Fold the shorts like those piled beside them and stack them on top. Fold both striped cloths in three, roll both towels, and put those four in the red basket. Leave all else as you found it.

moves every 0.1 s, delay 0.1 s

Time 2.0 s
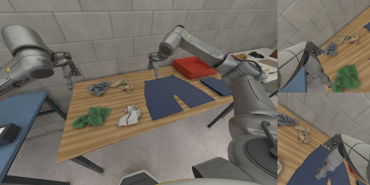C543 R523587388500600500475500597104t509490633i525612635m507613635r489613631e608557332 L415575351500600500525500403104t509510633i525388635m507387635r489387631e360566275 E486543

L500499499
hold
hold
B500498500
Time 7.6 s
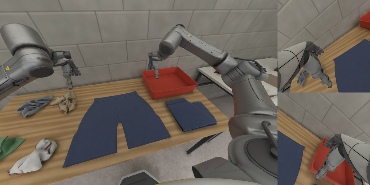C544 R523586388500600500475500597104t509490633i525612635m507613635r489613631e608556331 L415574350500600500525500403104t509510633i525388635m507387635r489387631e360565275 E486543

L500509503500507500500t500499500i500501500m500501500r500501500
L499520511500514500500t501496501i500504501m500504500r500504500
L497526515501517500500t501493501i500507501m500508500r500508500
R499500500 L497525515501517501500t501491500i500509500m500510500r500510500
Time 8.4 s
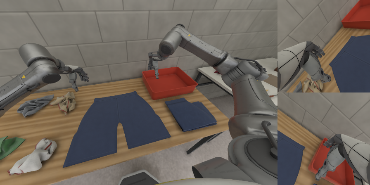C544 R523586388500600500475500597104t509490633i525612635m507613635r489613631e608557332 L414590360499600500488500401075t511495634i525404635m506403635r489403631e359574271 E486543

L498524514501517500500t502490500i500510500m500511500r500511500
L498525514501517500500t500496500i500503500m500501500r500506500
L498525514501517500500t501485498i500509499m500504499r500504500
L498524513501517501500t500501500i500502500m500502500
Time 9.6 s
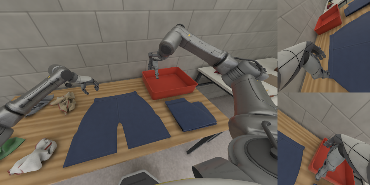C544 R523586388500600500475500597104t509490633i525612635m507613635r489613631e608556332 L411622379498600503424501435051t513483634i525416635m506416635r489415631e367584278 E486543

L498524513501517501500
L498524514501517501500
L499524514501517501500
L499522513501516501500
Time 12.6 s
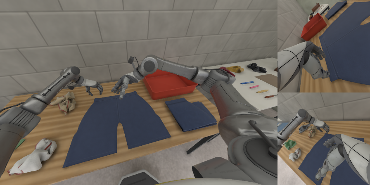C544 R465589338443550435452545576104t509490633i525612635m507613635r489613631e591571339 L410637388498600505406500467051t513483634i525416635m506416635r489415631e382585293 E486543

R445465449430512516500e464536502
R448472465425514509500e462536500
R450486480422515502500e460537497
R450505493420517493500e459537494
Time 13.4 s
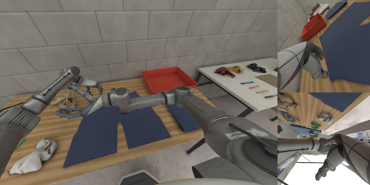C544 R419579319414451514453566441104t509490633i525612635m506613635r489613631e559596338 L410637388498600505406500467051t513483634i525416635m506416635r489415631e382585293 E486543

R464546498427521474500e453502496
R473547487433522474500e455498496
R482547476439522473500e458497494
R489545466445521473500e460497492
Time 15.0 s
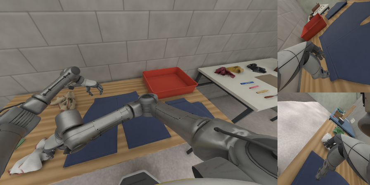C544 R410633283500600500403500475104t509490633i525612635m506613635r489613631e513597327 L411637388499600505406500467051t513483634i525416635m506416635r489415631e383585293 E486543

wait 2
R502498499
hold
R502498499
hold
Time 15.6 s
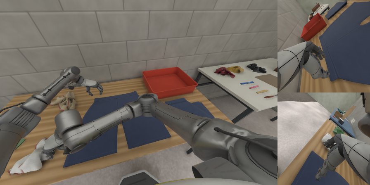C544 R410632283500600500403500475104t509490633i525612635m506613635r489613631e513597327 L411637388499600505406500467051t513483634i525416635m506416635r489415631e383585293 E486543

hold
R501504499t500501500i500499500m500499500r500499500 L501503500
R501510498t501504501i500496501m500495500r500496500 L501506500499500500500
R500512497500501500500t501507500i500493500m500492500r500492500 L501508500
R500512497t501509500i500491500m500490500r500490500 L500508501499500500500
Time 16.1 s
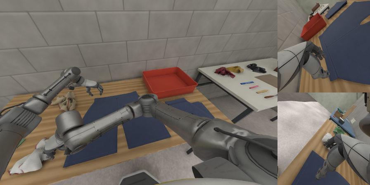C544 R410634283500600500403500474103t509492633i525610635m506611635r489612631e513598327 L411638388499600504406500467051t513483634i525416635m506416635r489415631e383585294 E486543

R500512496t502510500i500490500m500490500r500489500 L501508501
R500512496t502510500i500490500m500489500r500489500 L501508501499500499500
R500512497t502511500i500489500m500489500r500489500 L501508501
R500512497t502511500i500489500m500489500r500490500 L500508501499500500500
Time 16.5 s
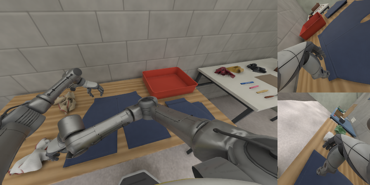C544 R410640282500600500403500475078t511504634i525598636m506598635r489598631e513601325 L410642389500600503406501467051t513483634i525416635m506416635r489415631e386586295 E486543

R500512497t502510500i500490500m500490500r500494500 L501508501
R500511497t500509500i500496500m500498500r500495500 L501507500
R500512497t500499500m500499500r500499500 L500507500499500500500
R500512496t500499500i500498500m500498500r500496500 L500508500
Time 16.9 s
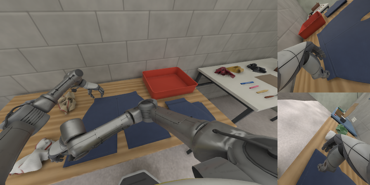C544 R409645281500600500403500475053t513516634i525586636m506586635r489588631e513604323 L410646390500600502406500467051t513483634i525416635m506416635r489415631e389587297 E486543

R500512497t500503500i500497500m500498500 L501508501499500500500
R500511498t501517498i500491499m500496499 L501507500
Rt500502500i500499500m500499500 L501503500
Ri500502500
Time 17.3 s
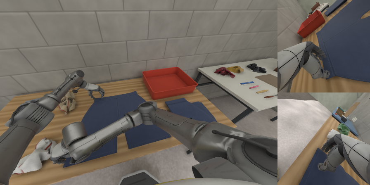C544 R409650280500600500403500475047t514521634i525582635m506585635r489585631e514607321 L410650391500600500406500467051t513483634i525416635m506416635r489415631e392587299 E486543

L501499498500500500500
hold
hold
R501500499 L502498499
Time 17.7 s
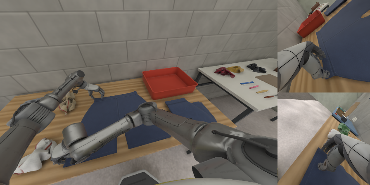C544 R409651280500600500403500475050t513518634i525584635m506584635r489584631e514607321 L410651391500600500406500467051t513483634i525416635m506416635r489415631e393587300 E486543

hold
R501501499 L502500499
R502503499 L501503499
R501505499 L501505499
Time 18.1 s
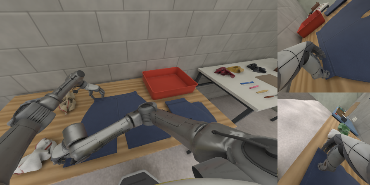C544 R409651280500600500403500475050t513518634i525584635m506584635r489584631e514607321 L410651391500600500406500467051t513483634i525416635m506416635r489415631e393587300 E486543

R501506500 L501505499
R501506500 L502505499
R501506500 L502505499
R501504499 L502504499
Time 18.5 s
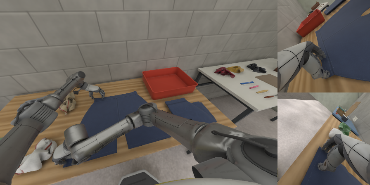C544 R409654280500600500403500475050t513518634i525584635m506584635r489584631e514609320 L410654391501600500406500467051t513483634i525416635m506416635r489415631e395587301 E486543

hold
hold
hold
hold
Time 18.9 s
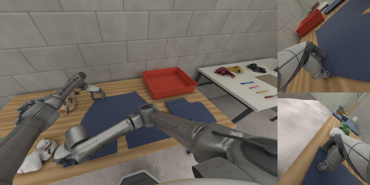C544 R409655280500600500403500475050t513518634i525584635m506584635r489584631e514609319 L410655391500600500406500467051t513483634i525416635m506416635r489415631e396588302 E486543

hold
L503498497
hold
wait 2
R501501500 L501501498
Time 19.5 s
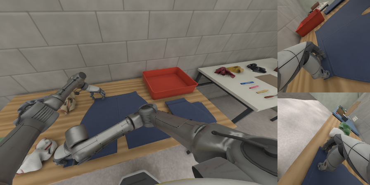C544 R409655279500600500403500475050t513518634i525584635m506584635r489584631e514609319 L410655391500600500406500467051t513483634i525416635m506416635r489415631e396588301 E486543

R501503500 L502502498
L502501498
hold
hold
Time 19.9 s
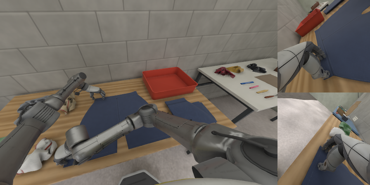C544 R409656280500600500403500475050t513518634i525584635m506584635r489584631e514610319 L410656391500600500406500467051t513483634i525416635m506416635r489415631e396588301 E486543

R501501499 L502500498
R501502499 L501502498i500499500
hold
hold
hold
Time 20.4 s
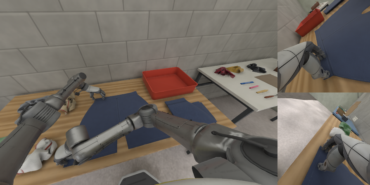C543 R408656280500600500403500475050t513518634i525584635m506584635r489584631e514610319 L410656391501600500406501467051t513483634i525416635m506416635r489415631e397588302 E486543

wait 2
Rt500501500i500499500m500499500r500498500 Lt500498499i500501500m500502500r500502500
Rt501505500i500495500m500495500r500495500 Lt501495500i500504500m500505500r500505500
Rr500495500 Lr500505500
Ri500495500m500495500r500495500 Li500505500m500505500r500505500
Rt501504500i500495500m500496500r500495500 L501501498t501496500i500504500m500505500r500505500
Ri500495500m500496500r500495500 Lt501496500i500505500m500505500r500505500
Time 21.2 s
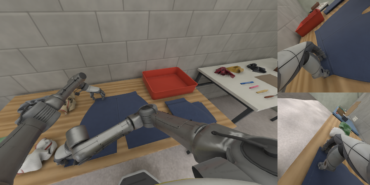C543 R408656280500600500403500475043t514520634i525579635m506580635r489579631e514610319 L410656391501600500406501467044t514479634i525420635m506419635r489421631e397588302 E486543

Rt501504500i500495500m500496500r500495500 Lt501495500i500505500m500505500r500505500
Rt501505500i500495500m500496500r500495500 L501501498t501495500i500505500m500505500r500505500
Ri500495500m500496500r500495500 Lt501495500i500505500m500505500r500505500
Rt501505500i500495500m500496500r500495500 Lt501495500i500505500m500505500r500505500
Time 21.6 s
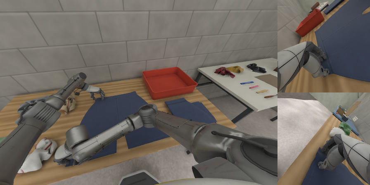C543 R408656280500600500403500475036t514522634i525574635m506575635r489573631e514610319 L410656391501600500406501467036t514476634i525424635m507424635r489427631e397588302 E486543

Rt501506500i500495500m500496500r500495500 Lt501495500i500505500m500505500r500505500
Ri500495500m500496500r500495500 Lt501494500i500506500m500505500r500505500
Rt501506500i500495500m500496500r500495500 Lt501494500i500506500m500506500r500505500
Rt501507500i500494500m500495500r500495500 Lt501494500i500506500m500506500r500505500
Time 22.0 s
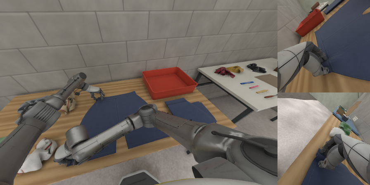C543 R408656280500600500403500475028t514525635i525568636m506570635r489566631e514610319 L410656392501600500406501467026t515471635i525429636m507429636r489433631e397588302 E486543

Rt501507500i500494500r500495500 Lt501494500i500507500m500506500r500505500
Rt501508499i500494499m500496500r500495500 Lt501494500i500507500m500506500r500505500
Rt501508499i500494499m500496500r500494500 Lt501493499i499507499m500506499r500505500
Rt501508499i500494499m500496500r500494500 Lt501493499i499508499m500506499r500505500
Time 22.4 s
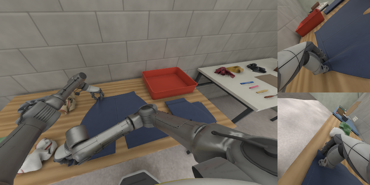C543 R408656280500600500403500475018t515529635i525562636m506565635r489560632e514610319 L410656392501600500406501467014t516465635i526435636m507435636r489440632e397588302 E486543

Ri500496500m500496500r500494500 Lt501494499i499508499m500506499r500506500
Rt501507500i500496501m500496501r500494499 Lt501495500m500505500r500506500
Ri500496500m500496500 Lt500499500i500501499m499505500
Rt501508499i500495499m500495500 Lm499506499
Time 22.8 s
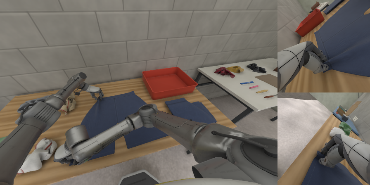C543 R408656280500600500403500475008t516534635i525556636m506560635r489554632e514610319 L410656392501600500406501467006t516462635i525441636m507441636r489446632e397588302 E486543

Rt501503499i500495499m500495500 Lm500507499
Rm500495500 Lt502483495i498509497m500505497
Rm500494500 Lt504470488i497516494m499507495
Rt502513497i499497499m500498499 Lt505461482i496521491m499510494
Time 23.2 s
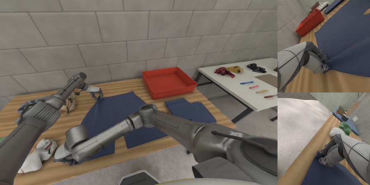C543 R408656280500600500403500475004t516533635i525552635m506555636r489551631e514610320 L410656392501600500406501467005t516463635i525441635m507443636r489449632e397588302 E486543

Rt503527492i497491496m500495497 Lt505463482
R502503500t505539484i495484492m499492494 Lt505464482
Rt505540482i494482491m499490494 Lt505464482i497521490
Rt505538482 Lt505464482
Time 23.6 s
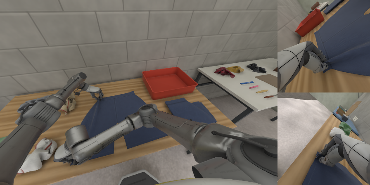C543 R408656280500600500403500475000t516537635i525552635m507554635r489551631e514610320 L410656391501600500406501467002t517459634i524442636m508442636r489449632e397588302 E486543

Rt505538482i494481490 Lt505464482
Rt505538482 Lt505464482m498512494
Rt505538482m499489494 Lt505464482
Rt505538482 Lt505464482
Rt505538482i493480490 Lt505464482
Rt505537482m501490495 Lt505464482
